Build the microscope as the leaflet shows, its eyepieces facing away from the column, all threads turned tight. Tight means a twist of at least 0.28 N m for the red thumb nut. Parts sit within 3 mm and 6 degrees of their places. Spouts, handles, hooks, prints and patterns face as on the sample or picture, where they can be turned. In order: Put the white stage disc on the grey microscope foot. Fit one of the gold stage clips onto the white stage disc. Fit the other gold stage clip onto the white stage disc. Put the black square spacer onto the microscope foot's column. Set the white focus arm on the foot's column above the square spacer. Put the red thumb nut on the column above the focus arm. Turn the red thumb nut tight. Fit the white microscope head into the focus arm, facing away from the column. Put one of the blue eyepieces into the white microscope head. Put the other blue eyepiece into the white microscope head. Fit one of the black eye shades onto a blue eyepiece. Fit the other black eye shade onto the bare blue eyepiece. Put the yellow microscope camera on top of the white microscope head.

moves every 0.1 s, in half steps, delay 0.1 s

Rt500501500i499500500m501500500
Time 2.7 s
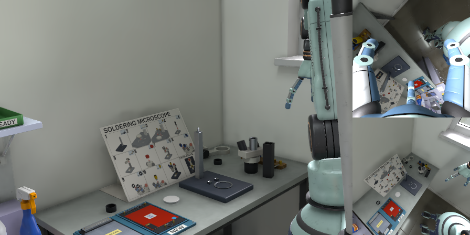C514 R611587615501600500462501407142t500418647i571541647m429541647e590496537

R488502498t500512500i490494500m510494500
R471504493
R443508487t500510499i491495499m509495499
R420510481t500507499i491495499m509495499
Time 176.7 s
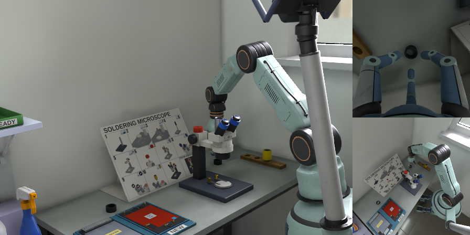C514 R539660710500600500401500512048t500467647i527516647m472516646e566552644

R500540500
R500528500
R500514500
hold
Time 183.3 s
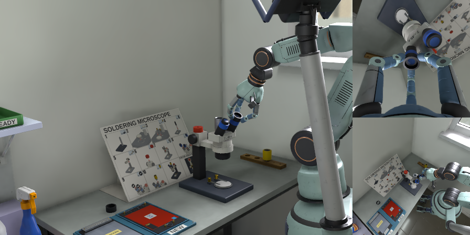C514 R551600633465585539424450542032t500477646i520512646m478512645e634532550

hold
Rt500508497i490495496m511493496
R497502501t500503499i496498499m505497499
R497504501t500499500i501500500m499500500
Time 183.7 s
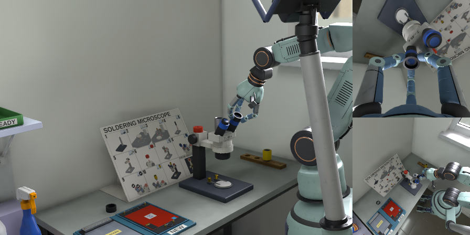C514 R551600633465585539424450542032t500477646i520512646m478512645e634532550

Rt500497500i502501500m498501500
Rt500495500i504502500m496502500
Rt500493500i506504500m495504500
Rm495504500
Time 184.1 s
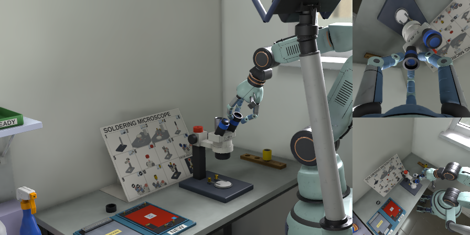C514 R551601633465585539424450542037t500473646i522513646m476513646e634531550

Rm499501500
hold
hold
R502498501m500500501
R506486496
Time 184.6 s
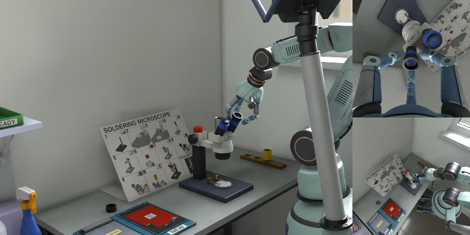C514 R551601633465585539424450542047t500468646i527516646m473516646e634531550

R508470490
R502444488
R489426489
R454444487498494495500
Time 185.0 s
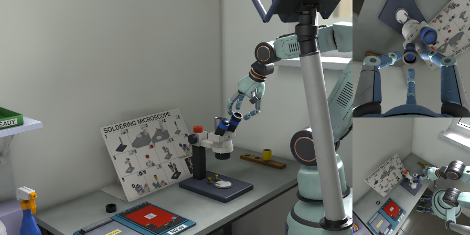C514 R552592631465585539424450542048t500468646i527516646m472516647e638533549

R416482479495486490500
R394508475494482487500
R390522474493482489500
R392528470493484489500
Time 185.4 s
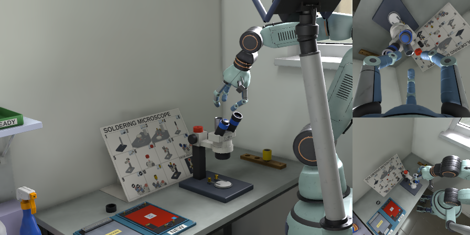C514 R534588627468589532417458536048t500468646i527516646m472516647e631524575

R395532472493484489500
R396536476493484491500
R398538477493484491500
R398544475493484491500
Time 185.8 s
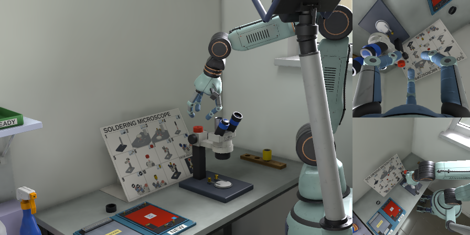C514 R512595621473593525410467528048t500468646i527516646m472516647e607520587

R400548476495484492500
R403552479495484492500
R407556480493484491500
R405562480492482488500
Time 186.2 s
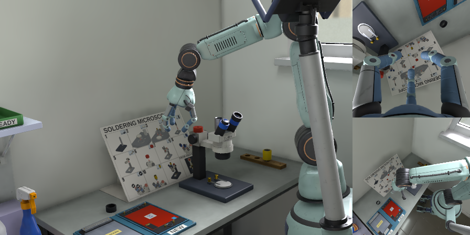C514 R490606615479596518405475518048t500468646i527516646m472516647e583523592

R407564480493482489500
R411568480493482491500
R415570481493484491500
R415572483493484491500
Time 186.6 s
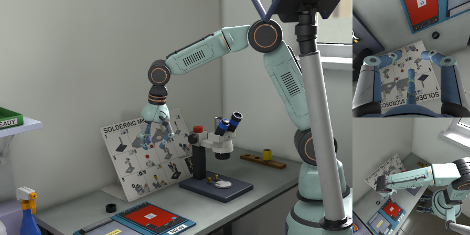C514 R473618611485598511402484508048t500468646i527516646m472516647e564530594

R415574483493484489500
R417572482493484491500
R415574481493484491500
R417572482493484489500
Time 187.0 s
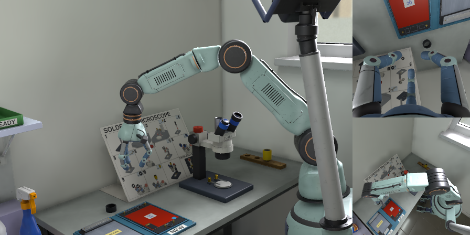C514 R455633607493600505400493497048t500468646i527516646m472516647e541546595

R422570481493482489500
R439566486496486494500
R466556494498496499500
R486540497
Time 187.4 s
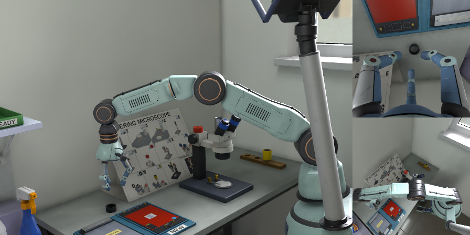C514 R438650603501600500401501485048t500468646i527516646m472516647e522573595

R496524500
R498512499
R500506500
hold
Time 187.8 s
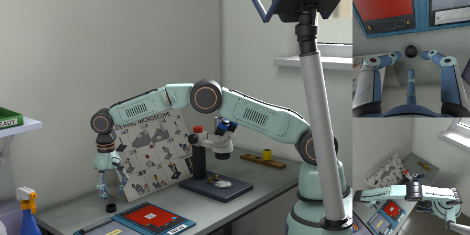C514 R437655602501600500401500486048t500468646i527516646m472516647e521574595

hold
R499518504
R496538505
R497550503
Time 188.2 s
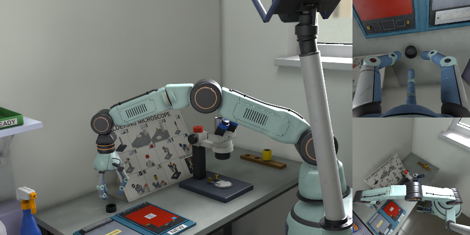C514 R437658603500600500401500486048t500468646i527516646m472516647e520576595

R497550501
R500542500
R500530500
hold
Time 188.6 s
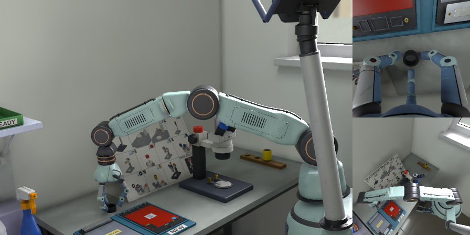C514 R436667603500600500401500486048t500468646i527516646m472516647e518580595

R500504500
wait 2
Rt500504500i496498500m505497500
hold
Rt500504500i497498500m505497500
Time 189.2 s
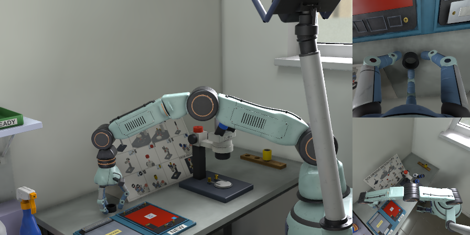C514 R436668603500600500401500486044t500470646i526515646m474515647e518580595

Rt500504500i497497500m505497500
Rt500504500i497497500m505497500
Rt500504500i496498500m505497499
Rt500499500i499500500m501500499
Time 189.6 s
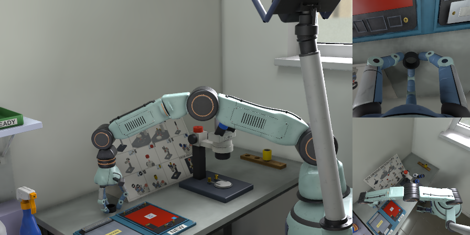C514 R436668603500600500401500486034t500474647i523513646m479512647e518580595

Rt500503498i495498498m506497497
Rt500508497i490494496m511494495
Rt500511496i486492494m514492494
hold
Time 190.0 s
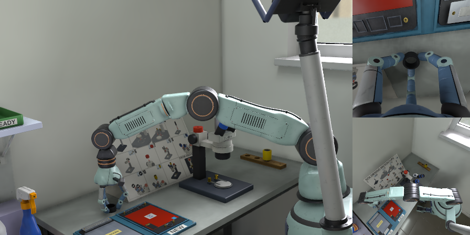C514 R436668603500600500401500486032t500475646i521512646m481511646e518580595

hold
R504484501501498503500i488493494
R512468502
R537450505503500503500
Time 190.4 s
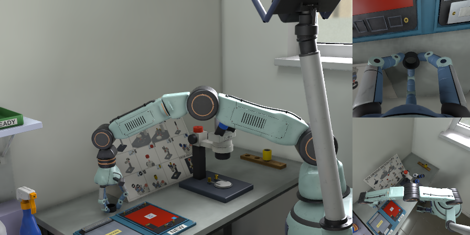C514 R437666603499600500401499485031t500476646i521512646m481511646e520576595

R559440507507498505500
R575430511508498507500
R581426511510498508500
R583424512510498508500
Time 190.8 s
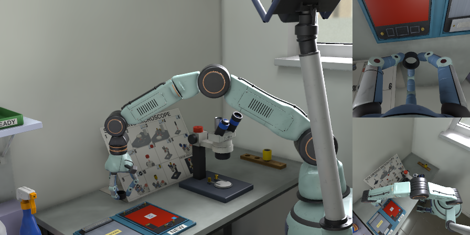C514 R450653605494600505401495484031t500476646i521512646m481511646e534553595

R584426510509496505500
R585426513509496505500
R583428512509498505500
R585426513511498506500
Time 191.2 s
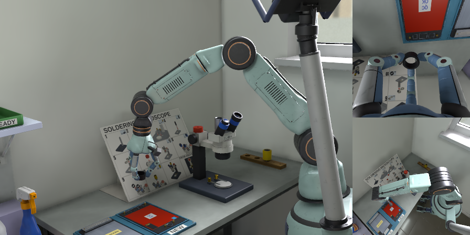C514 R468637608488599512402490481031t500476646i521512646m481511646e555535594

R585428513511498506500
R586430511508498507500
R588430511508498507500
R589432514511498506500i489492494
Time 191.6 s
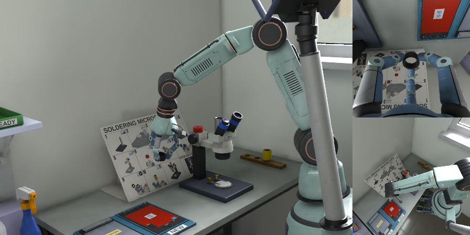C514 R487622610481597518403485478031t500476646i521512646m481511646e579524592

R587436513509498505500
R589434512509498505500
R591438513509498505500
R592438515509498505500
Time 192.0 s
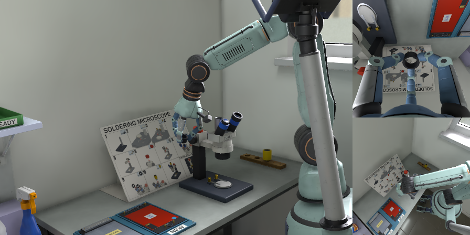C514 R506608613475594524405481476031t500476646i521511645m481511646e605520589

R592438515511498506500
R593440513511498506500
R595440514510498508500
R592444515510496508500
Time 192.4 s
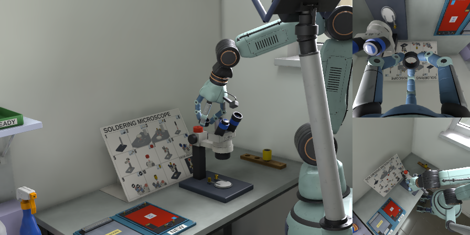C514 R523597616470591530406478473031t500476646i521511645m481511646e626522585

R589452514511496506500
R563484513507500505500
R536516511
R512524509501500498500
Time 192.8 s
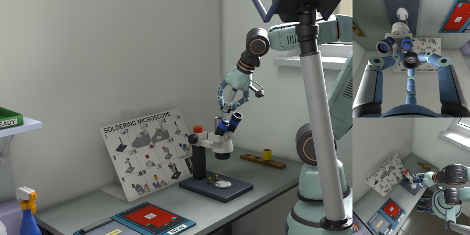C514 R542589619464586535409474469031t500476646i521511645m481511646e648531574

R502518505
R499510504
R499506502
hold
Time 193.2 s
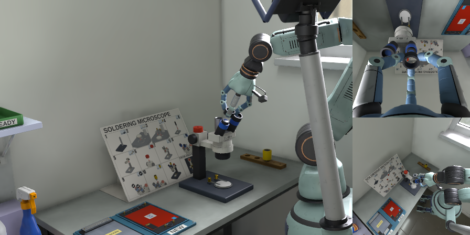C514 R543592620464587535408475469031t500476646i521511645m481511646e647531573

hold
hold
R495512502502502501500
R490524505504502500500
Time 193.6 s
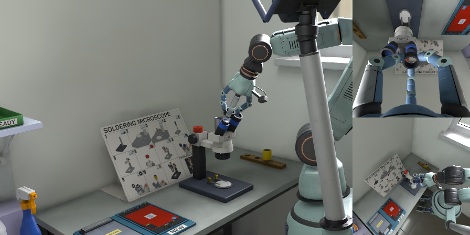C514 R543593620464587535408475469031t500476646i521511645m481511646e647531573

R491526507
R493520508
R493516506
R493514506
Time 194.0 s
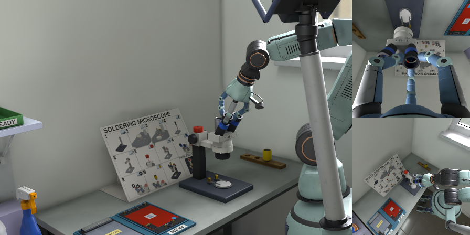C514 R541598622465586537408476469031t500476646i521511645m481511646e645529575

R493512506
R494512504
hold
hold
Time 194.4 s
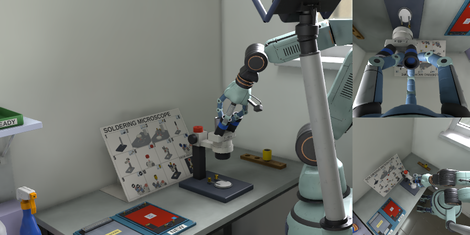C514 R540600622465586537408476469031t500476646i521511645m481511646e642528574

hold
R500500500
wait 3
Ri491494496m510493495
Rt500504499i496497499m504497499
Rt500499500i501500500m499500500
Rt500497500i502501500m498501500
Rt500495500i504502500m496502500
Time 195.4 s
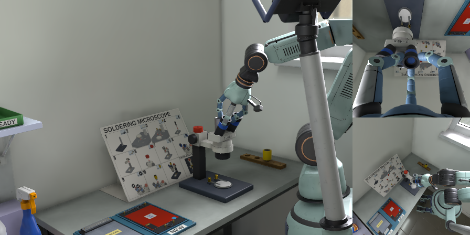C514 R540600622465586537408476469035t500474646i523512646m479511647e642528574

Rt500493500i506504500m492505500
Rt500496500i505503501
Rt500498500i502502501
Ri501501501m498501500
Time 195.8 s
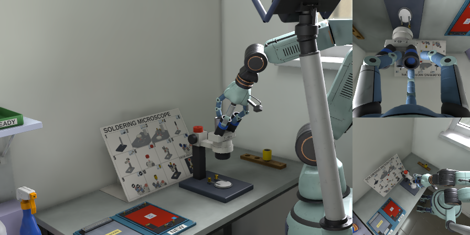C514 R540600623465586537408476469048t500468646i528516646m472516647e642528574

hold
hold
R503488497
R507472492
R492462504492500493500
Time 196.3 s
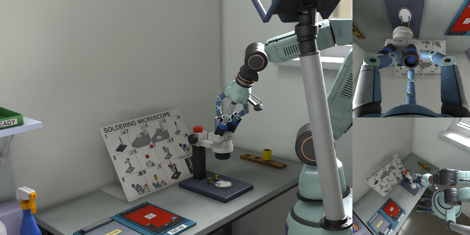C514 R540597622465586537408476469049t500468646i528516647m472516647e644529575

R467462520481502482500
R438466539471502474500
R424472555463502467500
R446492576462502464500
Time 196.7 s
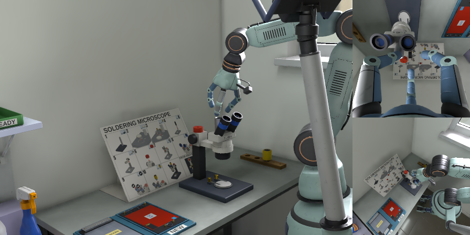C514 R532590627478595523405485473049t500468646i528516647m472516647e628523574

R480516593464502465500
R520534595475504476500
R548546588489506489500
R565550578
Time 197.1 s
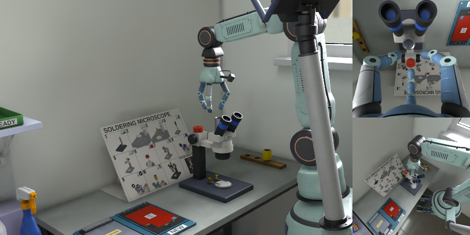C514 R533596647500600500402500478049t500468646i528516647m472516647e593521587

R571552573502504501500
R573554572
R575554568503504499500
R574552566
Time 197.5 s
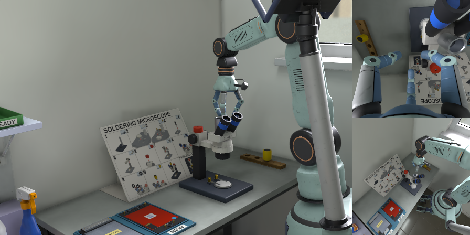C514 R548607662499600499402499480049t500468646i528516647m472516647e590522591

R575554569503504499500
R577556569
R574554566503502497500
R574554566503502497500
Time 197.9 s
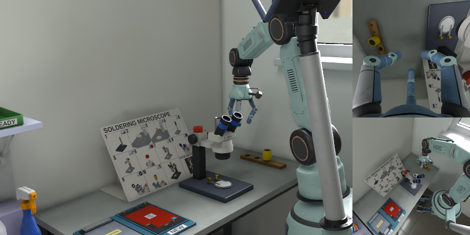C514 R564618677499600499402499482049t500468646i528516647m472516647e586523601

R575554569503504499500
R573554568
R574554566503502499500
R574554566503502497500
